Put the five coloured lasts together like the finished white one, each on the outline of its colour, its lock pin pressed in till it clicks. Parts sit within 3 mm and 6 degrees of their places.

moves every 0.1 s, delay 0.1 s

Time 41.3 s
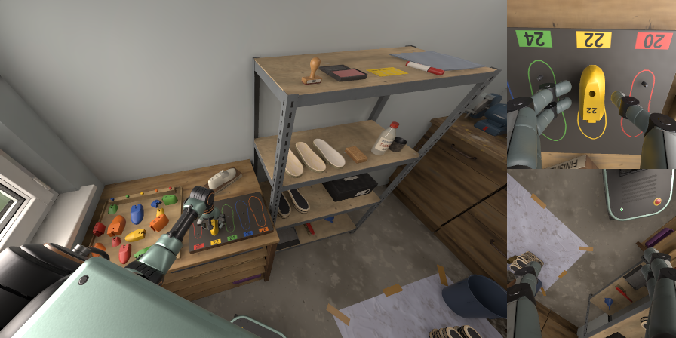C546 R577681236510600497414510549126t500425646i512574647m488574647e549610163 L453693352501600501402501479051t500534645i512467647m488466646e428625277

L500496499
L500494499
L499489499
L496484498
L490480495
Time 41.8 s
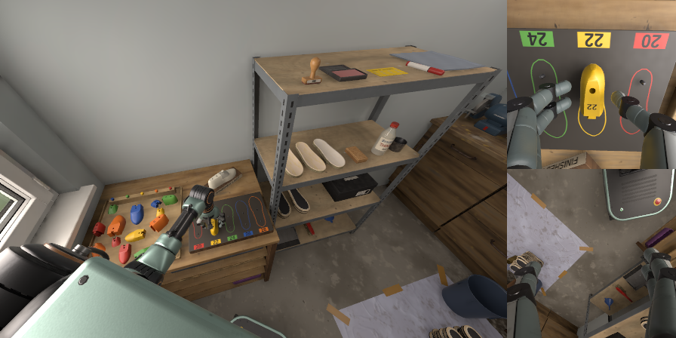C546 R577681236510600497414510549126t500425646i512574647m488574647e549610163 L453690352501600501402501479051t500534645i512467647m488466646e426624276

L480479491500499500500
L467482486500496500500
L456487482500493500500
L449492478499491500500
L445497477499490500500
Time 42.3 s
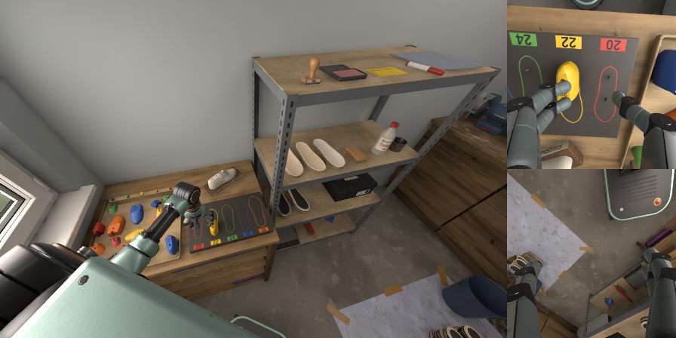C546 R577681236509600497414510549126t500425646i512574647m488574647e549610163 L437681346501600501404501472051t500534645i512467647m488466646e403615272

L445500477499490500500
L449504478499490500500
L456508481500491500500
L465512485500493500500
L477516490
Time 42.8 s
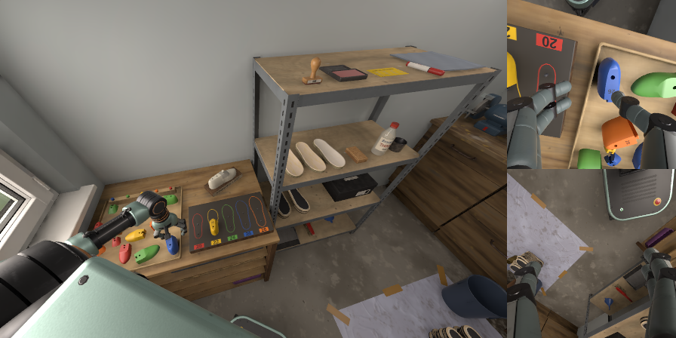C546 R577681237510600497414510549126t500425646i512574647m488574647e550610163 L411683336500600501410501456051t500534645i512467647m488466646e380593268

L487516494
L495509497500499501500
hold
hold
hold
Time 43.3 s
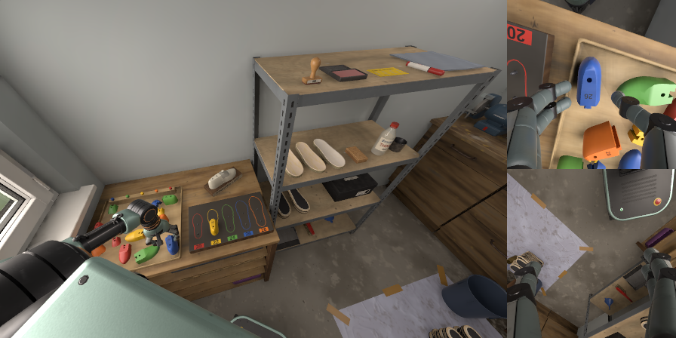C546 R577681237510599497414510549126t500425646i512574647m488574647e550610163 L406689334500600500412500453051t500534645i512467647m488466646e381595267

hold
hold
L501499501
hold
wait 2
L502507499500501500500
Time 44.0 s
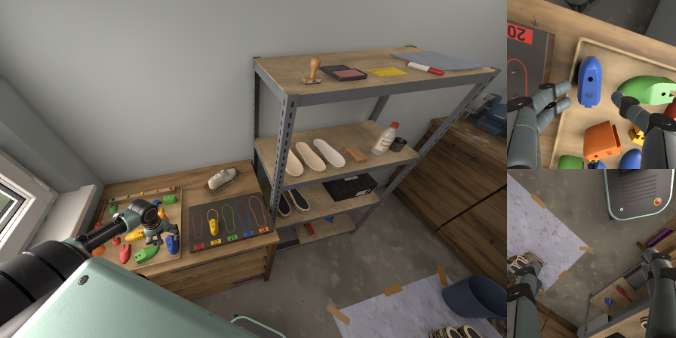C546 R577681237510600497414510549126t500425646i512574647m488574647e550610163 L406689334500600500412500453051t500534645i512467647m488466646e381595267

L503516499500502500500
L503521499
L502521500500501500500
L502518499
L502513499
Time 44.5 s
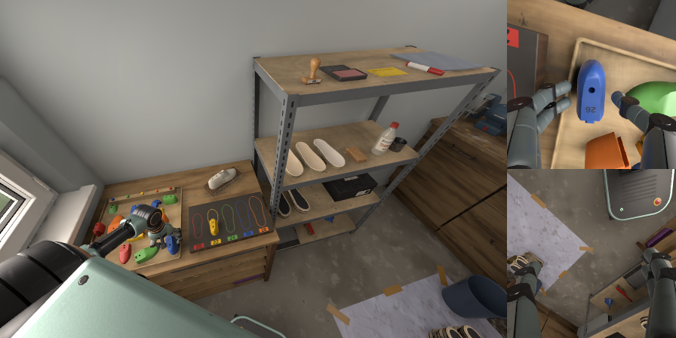C546 R577681237510600497414510549126t500425646i512574647m488574647e549610163 L407699334500600500411500455051t500534645i512467647m488466646e389605265

hold
L500501500
hold
hold
Lt500496500i500505499m500504500
Lt500495500m500505500
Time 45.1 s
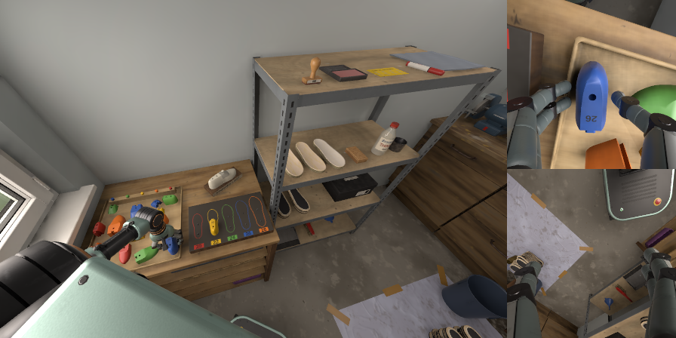C546 R577681237510600497414510549126t500425646i512574647m488574647e550610163 L407700334500600500411500455049t500533645i512467647m488467646e390606265

Lt500495500i500505500
Lt500495500i500505500m500505500
Lt500495500i500504500m500505500
Lt500495500i500505500m500505500
Lt500499500i500501500m500501500
Lt500492498i500506499m500505499
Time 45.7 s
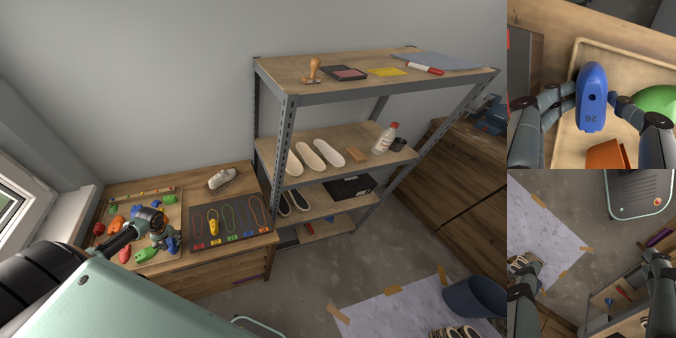C546 R577681237510600497414510549126t500425646i512574647m488574647e549610163 L407700334500600500411500455038t500528646i512474647m488473647e390606265

Lt500484495i500511497m500511497
Lt500480492i500515495m500515495
L501498499t500481493m500515496
L501494500t500480493i500516496m500516496
L501488500
L504479501
L508471502
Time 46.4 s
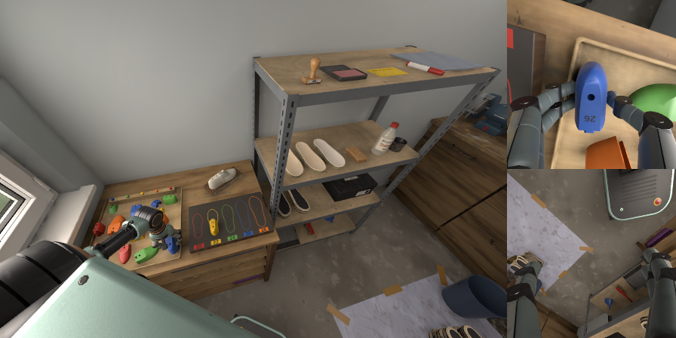C546 R577681236510599497414510549126t500425646i512574647m488574647e550610163 L407697334500600500411500455034t500525645i512474647m488474647e387603265

L518466505
L530464509
L544470513500502500500
L555477517500504500500
L561485520499505500500
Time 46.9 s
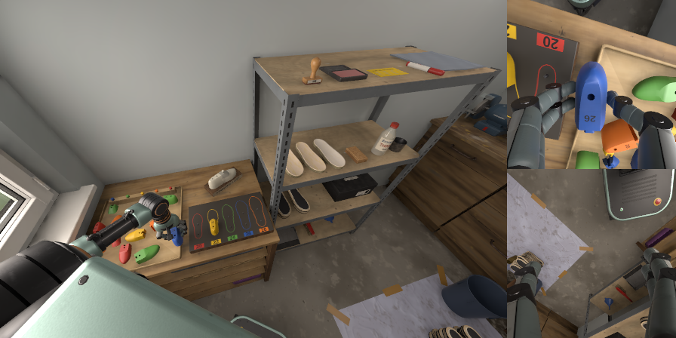C546 R577681237510599497414510549126t500425646i512574647m488574647e550610163 L422681339500600500410500457034t500525645i512474647m488474647e392607269

L561491520500505500500
L561496520500505500500
L563498520500505500500
L563499519500506500500
L561500518500506500500
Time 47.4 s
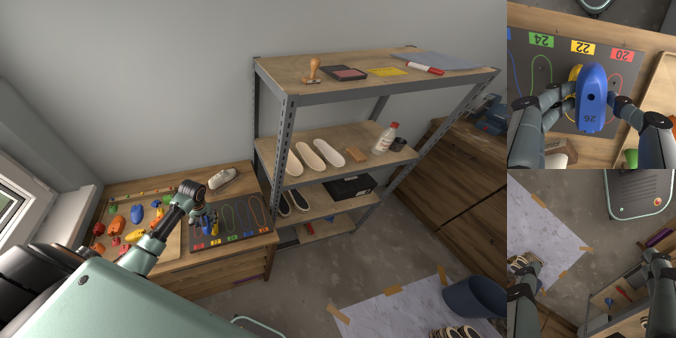C546 R577681236510599497414510549126t500425646i512574647m488574647e549610163 L455678349500600500406500465034t500525645i512474647m488474647e429625276

L561503519500505500500
L559505519501505500500
L551510516501505500500
L544514513501504500500
L529518508
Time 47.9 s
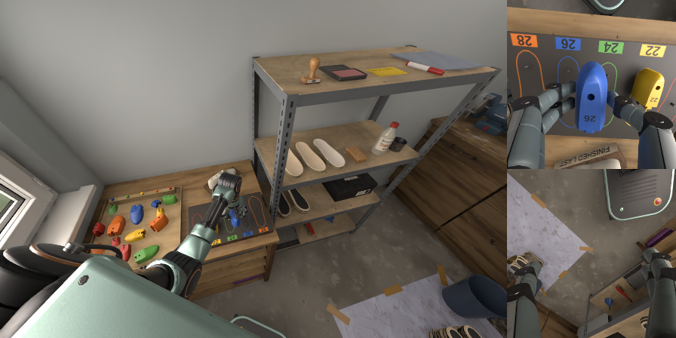C546 R576681236510600497414510549126t500425646i512574647m488574647e549610163 L484682359500600499403500475034t500525645i512474647m488474647e457623285

L515519504
L506513501
hold
hold
hold
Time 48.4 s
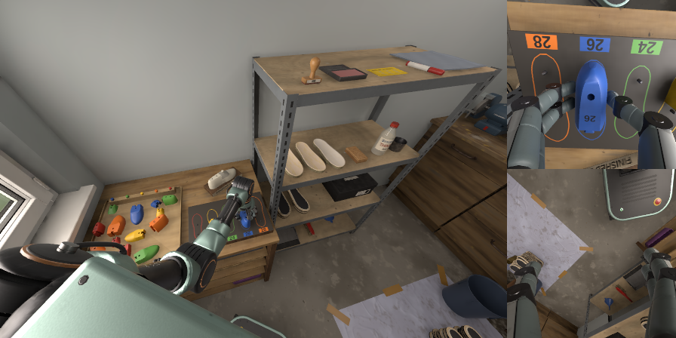C546 R576681236510600497414510549126t500425646i512574647m488574647e549610162 L491689360500600500403500475034t500525645i512474647m488474647e461621287

hold
hold
hold
L498499499
hold
hold
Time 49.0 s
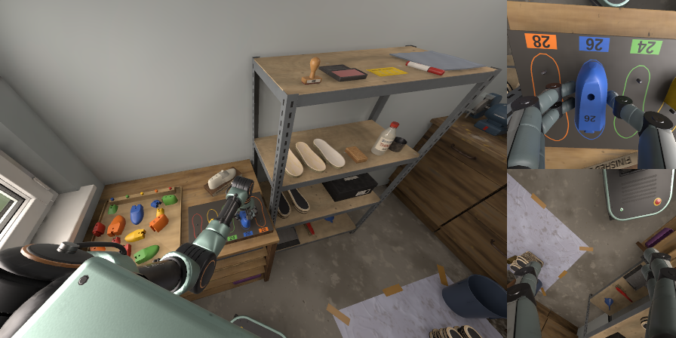C546 R576681236509600497414510549126t500425646i512574647m488574647e549610162 L490689360500600500403500475034t500525645i512474647m488474647e461622287

hold
L500500499500500499500
L499501499499500498500t500481494i500517495m500516495
L498503499499500497500
L499504500
L500505499
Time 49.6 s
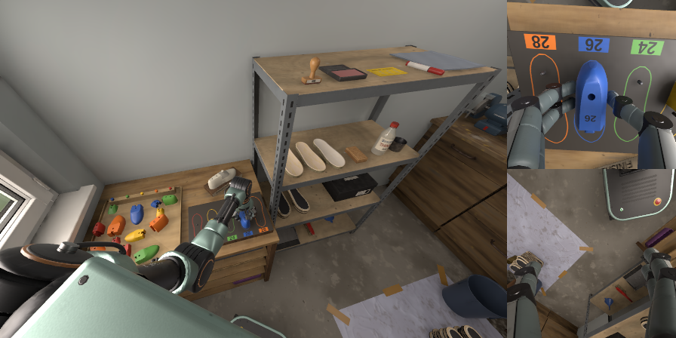C546 R576681236509600497414510549126t500425646i512574647m488574647e549610162 L490691360503600499403503475034t500526645i512475647m488474646e459622288

L500504500
L500504499
L500504499
L500505499
hold
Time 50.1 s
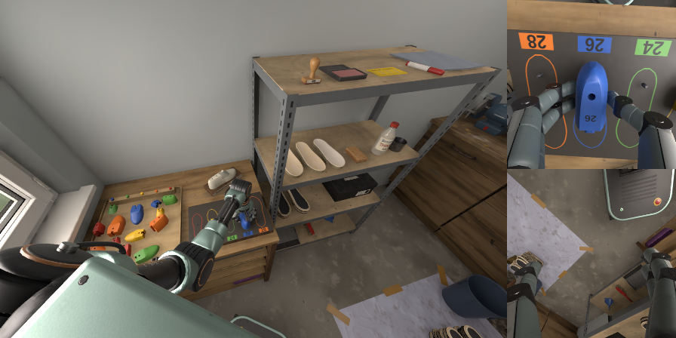C546 R576681236509600497414510549126t500425646i512574647m488574647e549610162 L490693360503600499403503475034t500526645i512475647m488474646e459621288

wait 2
Lt500487496i500511497m500510497
Lt500497499i500503499m500503499
Lt500501500i500499500m500499500
Lt500502500i500498500m500498500
Lt500503500i500497500m500497500
Lt500505500i500494500m500495500
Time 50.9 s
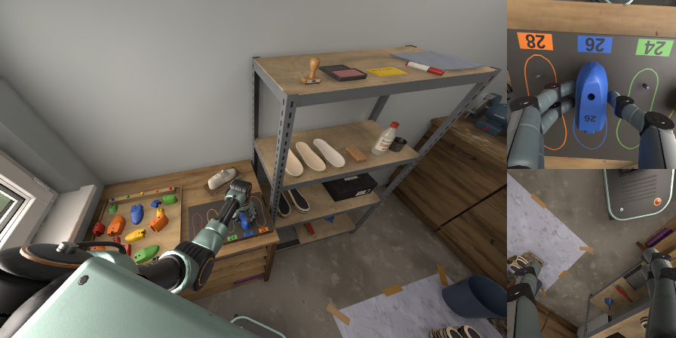C546 R576681236509600497414510549126t500425646i512574647m488574647e549610163 L490694361503600499403503475038t500528645i512473647m488472646e460621288

Lt500508500i500493500m500493500
Lt500506500m500495500
hold
hold
hold
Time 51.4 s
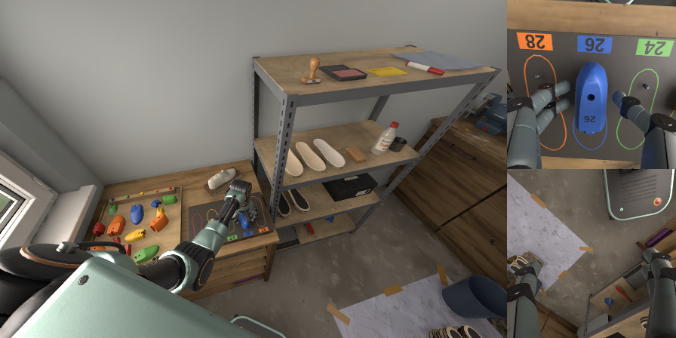C546 R576681236509600497414510549126t500425646i512574647m488574647e549610163 L490694360503600499403503475053t500536645i512466647m488465646e460621288

hold
L499497500
L499496499
L500494499
L500490498
L498483499
L494476499
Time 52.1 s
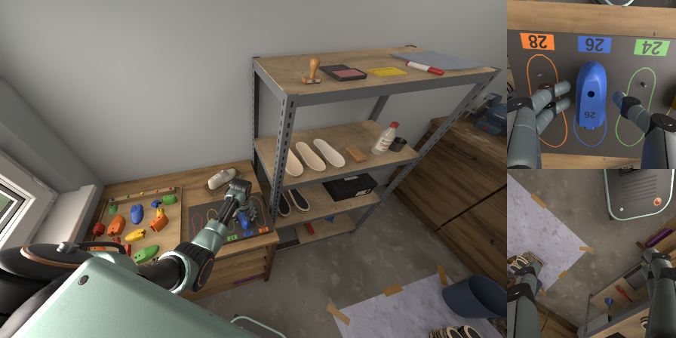C546 R576681236510600497414510549126t500425646i512574647m488574647e549610162 L490691360503600499403503475053t500536645i512466647m488465646e459622287

L486471500
L472469500500498500500
L459472499499492500500
L449478499499478501500
L444486499499466501500
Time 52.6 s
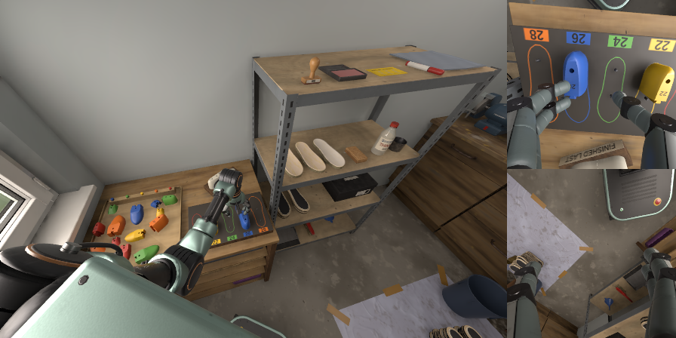C546 R576681236509600497414509549126t500425646i512574647m488574647e549610163 L479677361503600500405503470053t500536645i512466647m488465646e450623286

L441492499500460501500
L440496499500459500500
L440498499500460500500
L440498499500460500500
L442499498499460500500
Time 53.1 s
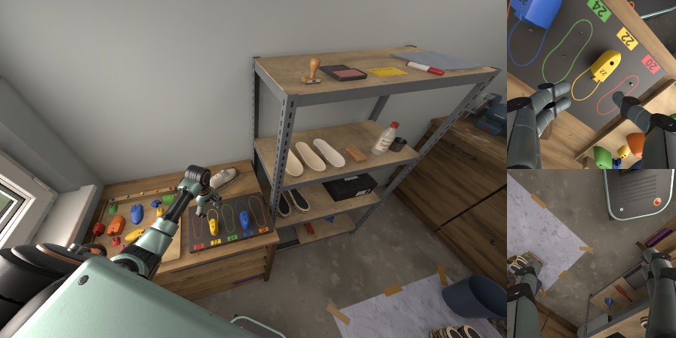C546 R577681236509600497414510549126t500425646i512574647m488574647e549610163 L449674361502600501445502417053t500536645i512465647m488465646e422620285

L441499498499459501500
L440499499499459501500
L441500499500460501500
L441501499500460500500
L443503499500460500500
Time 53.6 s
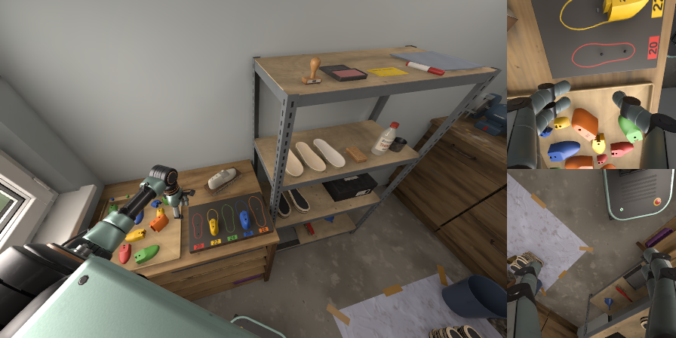C546 R577681236510600497414510549126t500425646i512574647m488574647e550610163 L417674361500600500516500401053t500536645i512465647m488465646e397606284

L443507499500460500500
L447513499500463500500
L455518499500469501500
L466522499500477501500
L481524499500488500500
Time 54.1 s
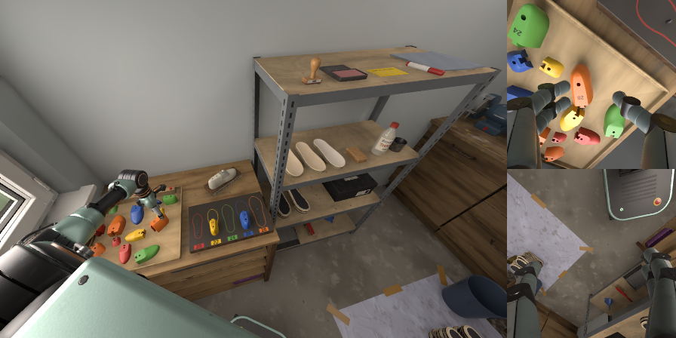C546 R577681237510600497414510549126t500425646i512574647m488574647e550610163 L389679361501600500574500433053t500536645i512465647m488465646e389597285

L492521499
L498511499500500501500
hold
hold
hold
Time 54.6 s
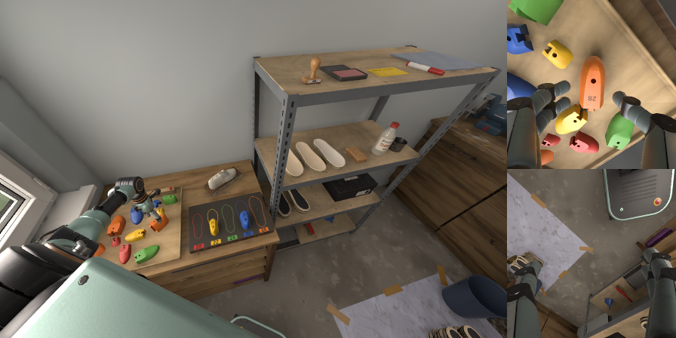C546 R577681236510599497414510549126t500425646i512574647m488574647e549610162 L383688361500600500581499442053t500536645i512465647m488465646e393601288

hold
hold
L502498499
hold
hold
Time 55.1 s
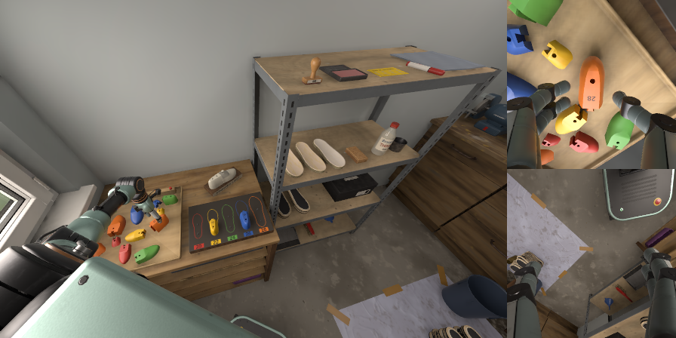C546 R577681236510599497414510549126t500425646i512574647m488574647e550610163 L384688361500600500581500441053t500536645i512465647m488465646e393601288

L501508498500501500500
L500517498
L500522499500501500500
L500521500
L501518500
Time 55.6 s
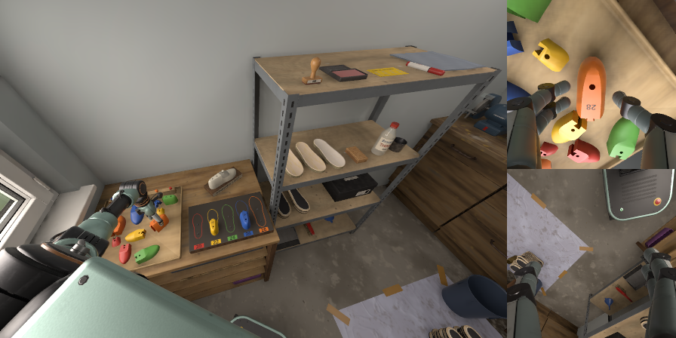C546 R577681236510599497414510549126t500425646i512574647m488574647e550610163 L383696361501600499580499440053t500536645i512465647m488465646e399604291

L501512499
L501505499
hold
L500499499
hold
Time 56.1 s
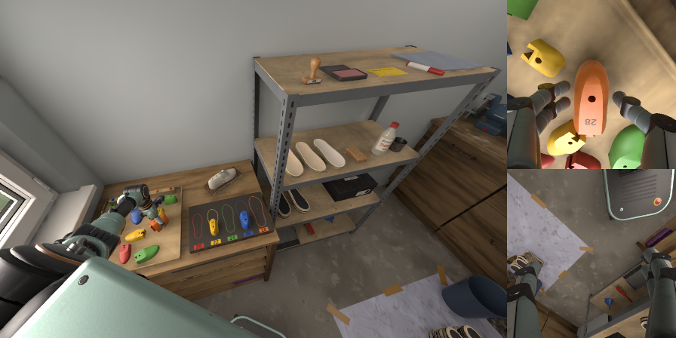C546 R577681236510599497414510549126t500425646i512574647m488574647e550610163 L383700361500600499580499440053t500536645i512465647m488465646e402605293

hold
Lt500496500i500504500m500504500
Lt500495500i500505500m500505500
Lt500495500i500505500m500505500
Lt500495500i500506500m500505500
Lt500495500i500506500m500505500
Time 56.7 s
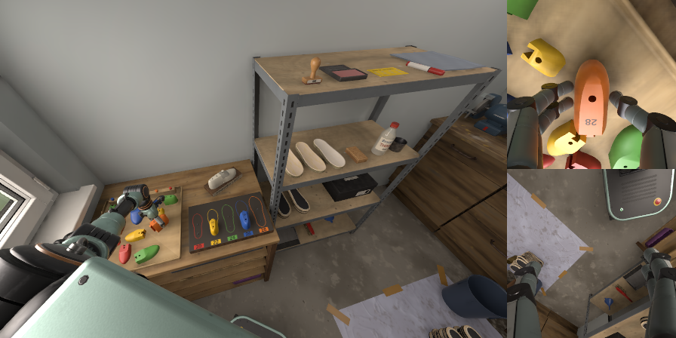C546 R577681236510599497414510549126t500425646i512574647m488574647e550610163 L383700361500600500580499440042t500530645i512471647m488471647e402605293

Lt500495500i500506500m500505500
Lt500496499i500503499m500503499
Lt500488497i500509497m500508498
Lt500481493i500514495m500514496
Lt500480493i500515495m500515496
L501497499i500516496m500516496
L500493499t500480494
L500487499
L503477499
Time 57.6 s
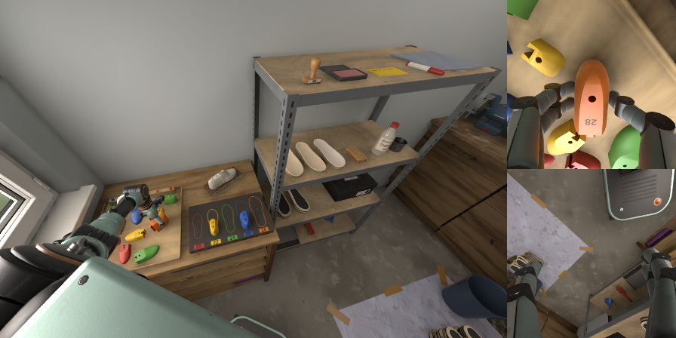C546 R577681236510599497414510549126t500425646i512574647m488574647e550610162 L383699361500600500580500440038t500528645i512473647m488472646e400605291

L506467500
L514459500
L526455500500502500500
L541459500500510500500
L554466501500520500500
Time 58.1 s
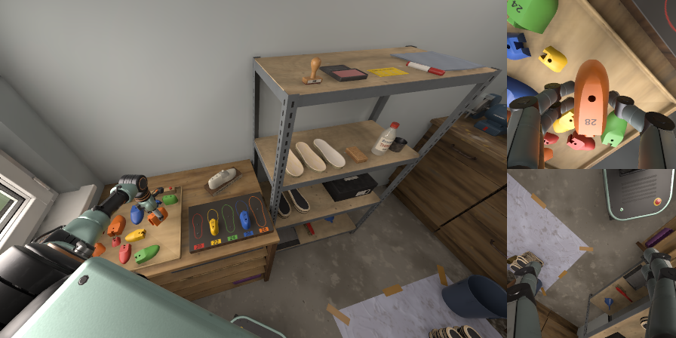C546 R577681236510599497414510549126t500425646i512574647m488574647e550610163 L391680361500600500579500438038t500527645i512473647m488472646e390599285

L563477501500529499500
L566486502500534499500
L568493503500537500500
L567497503500537500500
L569498502500538500500
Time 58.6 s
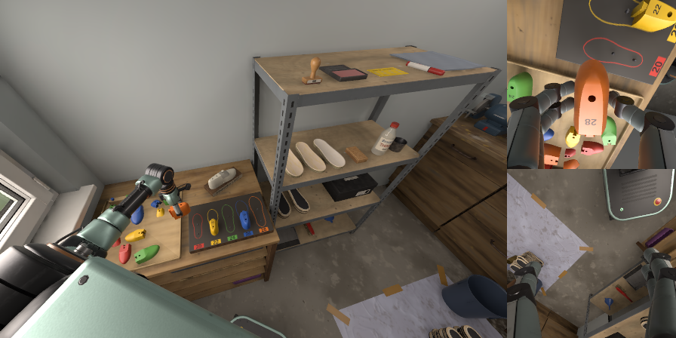C546 R577681236510599497414510549126t500425646i512574647m488574647e550610163 L424672362500600500532500405038t500527645i512473647m488472646e405612286

L566498501500537500500
L567498501500537500500
L566499502500537500500
L567499502500538500500
L566499501500537500500
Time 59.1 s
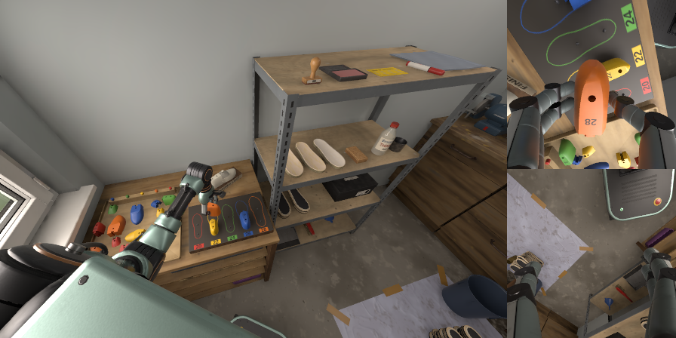C546 R577681236510599497414510549126t500425646i512574647m488574647e549610163 L456672363500600500472500404038t500527645i512473647m488472646e431621288

L568500501500537500500
L565501501500537500500
L565506501500538499500
L562512501500537499500
L553520501501531500500
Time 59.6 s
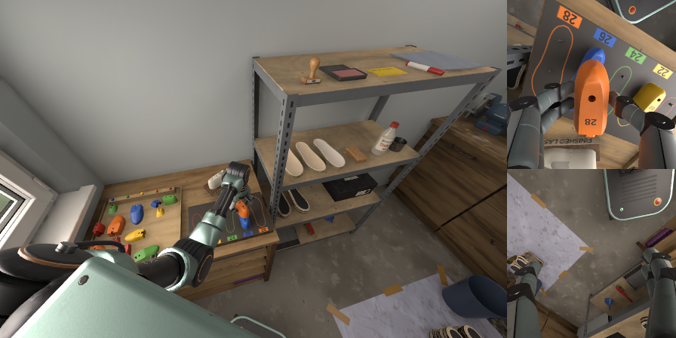C546 R576681236510600497414510549126t500425646i512574647m488574647e549610162 L494675364500600499414500449038t500527645i512473647m488472646e466618291

L541526501501523500500
L524529500501513499500
L510525500
L502515499
L499504499500500500500
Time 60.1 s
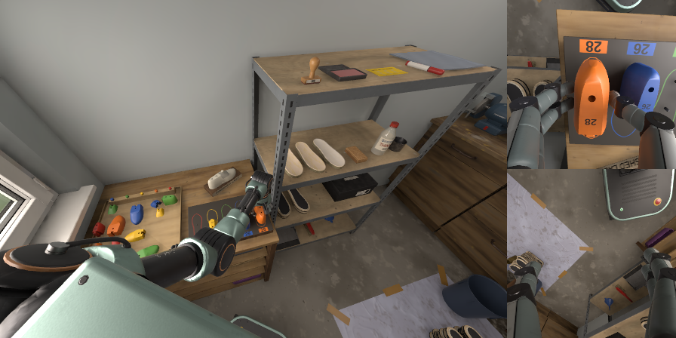C546 R576681236509600497414510549126t500425646i512574647m488574647e549610162 L509687364500600500403500476038t500527645i512473647m488472646e473614295

L499499499500500500500
hold
hold
L499499499
L498499499
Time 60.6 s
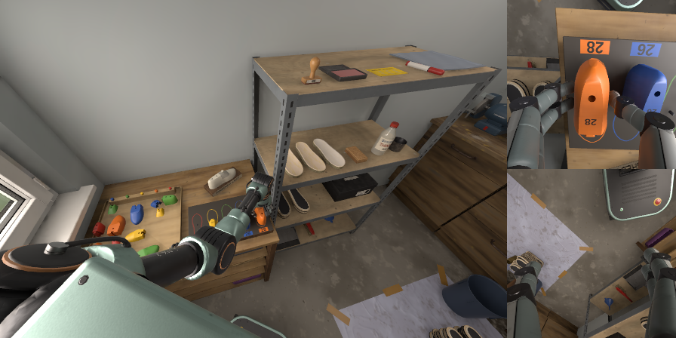C546 R576681236509600497414510549126t500425646i512574647m488574647e549610162 L510688364500600500403500476038t500527645i512473647m488472646e474613295

L497499500
hold
L499499499
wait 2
L500500499
L500502499
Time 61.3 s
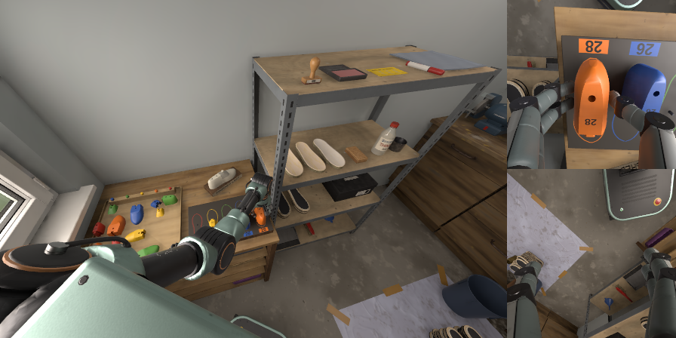C546 R576681236509600497414510549126t500425646i512574647m488574647e549610162 L509689364500600500403500476038t500527645i512473647m488472646e473613295

L500503500
L499504500
L499504499
L499504499
L500504500
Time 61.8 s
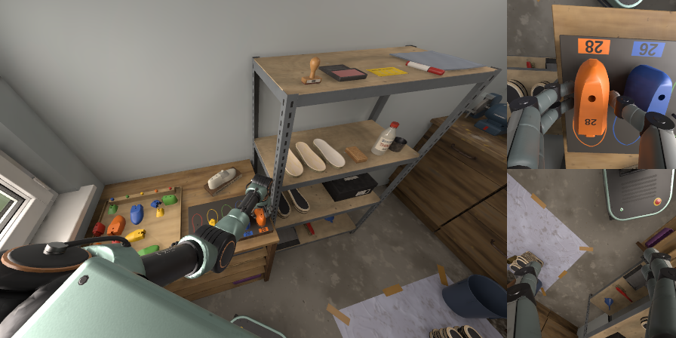C546 R576681236509600497414510549126t500425646i512574647m488574647e549610162 L509691364500600500403500476038t500527645i512473647m488472646e474613296

L499505499
L499505499
L500503499
hold
L500499499
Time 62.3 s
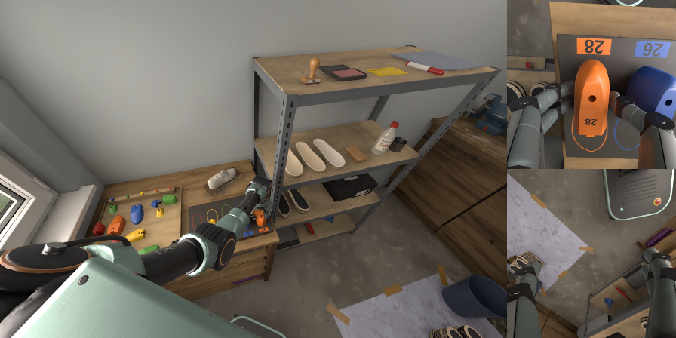C546 R576681236509600497414510549126t500425646i512574647m488574647e549610163 L509694365500600500403500476038t500528645i512473647m488472646e474612297

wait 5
Lt500489497i500509498m500509498
Lt500499500i500501500m500501500
Lt500501500i500499500m500499500
Lt500502500i500497500m500497500
Lt500503500i500496500m500496500
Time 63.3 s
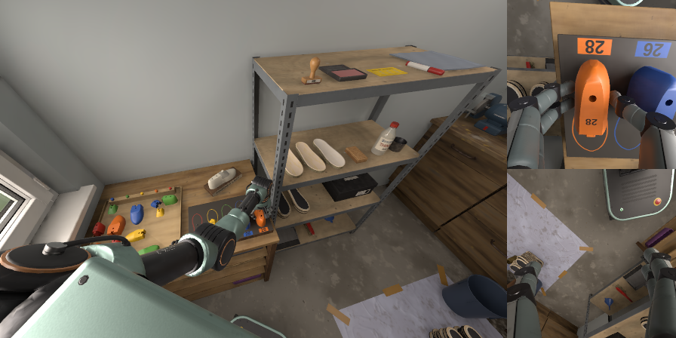C546 R576681236509600497414510549126t500425646i512574647m488574647e549610163 L509694365500600500403500476042t500530646i512471647m488471647e474612297

Lt500506500i500493500m500493500
Lt500513500i500488500m500489500
Lt500510500
hold
hold
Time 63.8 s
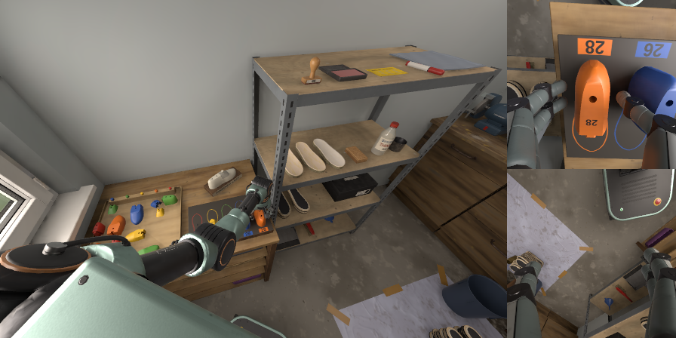C546 R576681236509600497414510549126t500425646i512574647m488574647e549610162 L509694365500600500403500476066t500542646i512459647m488459647e474612297

hold
L499498500
hold
L499496500
L499493499
L499488499
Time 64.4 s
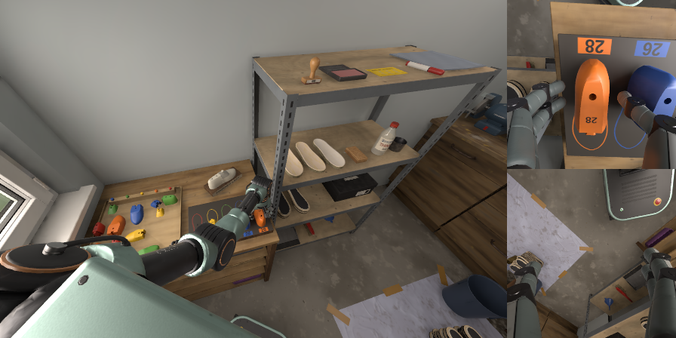C546 R576681236509600497414510549126t500425646i512574647m488574647e549610162 L509693365500600500403500476067t500542646i512459647m488459647e474612297

L499481498
L498473499
L488470498
L469477494499499500500
L452488492499498500500
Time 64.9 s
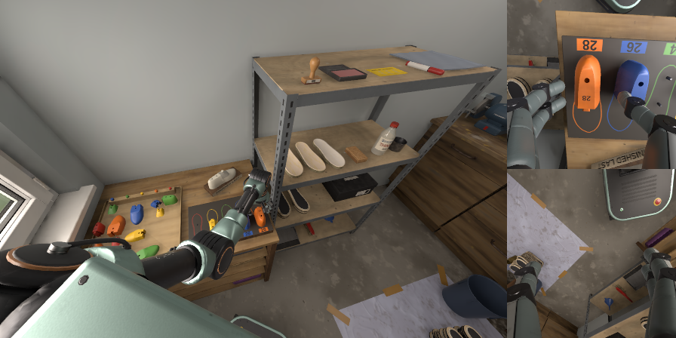C546 R576681236509600497414510549126t500425646i512574647m488574647e549610162 L506681364500600500403500476067t500542646i512459647m488459647e472615293

L440495490500498500500
L436499489500498500500
L435500489500497500500
L435500489
L437500489499498500500
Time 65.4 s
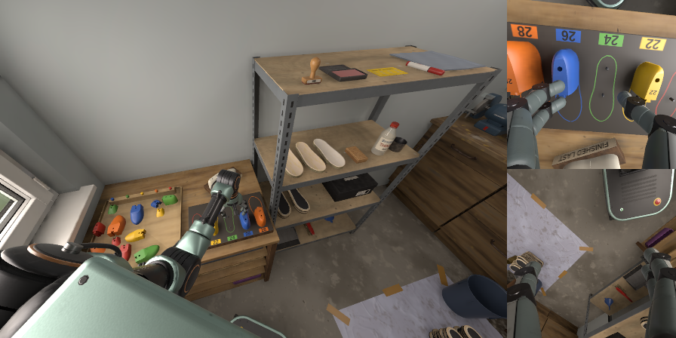C546 R577681236509600497414510549126t500425646i512574647m488574647e549610163 L472679359501600500404501471067t500542646i512459647m488459647e444624284

L438500489499497500500
L437499488500497500500
L438499488500498500500
L437499487500498500500
L438500487500497500500
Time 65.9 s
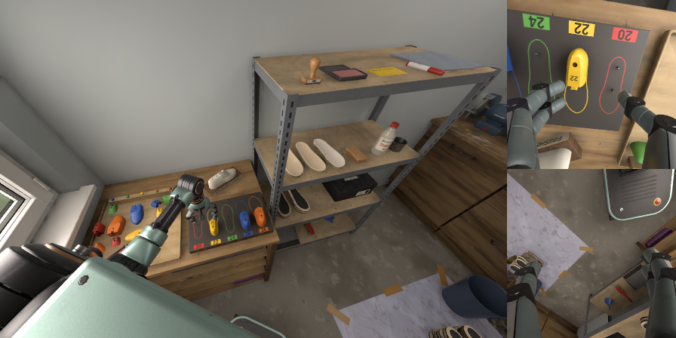C546 R577681236509600497414510549126t500425646i512574647m488574647e550610163 L439679353501600500406501467067t500542646i512459647m488459647e411618279

L438500486500497500500
L438499486500497500500
L439499486500498500500
L438499484500498500500
L439499482500498500500
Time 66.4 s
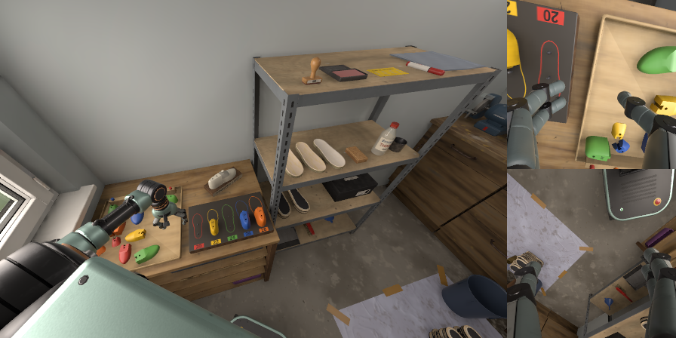C546 R577681236510600497414510549126t500425646i512574647m488574647e550610163 L406680347501600500407501463067t500542646i512459647m488459647e383595275

L443499479500497500500
L446499476
L453501476500498500500
L461506479500498500500
L469512484
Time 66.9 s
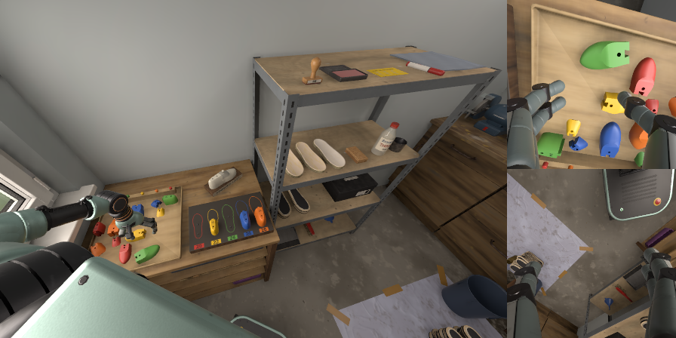C546 R577681237510599497414510549126t500425646i512574647m488574647e550610163 L378681336501600500409501459067t500542646i512459647m488459647e371568278

L483517491500499500500
L495519495
L501511498
hold
hold
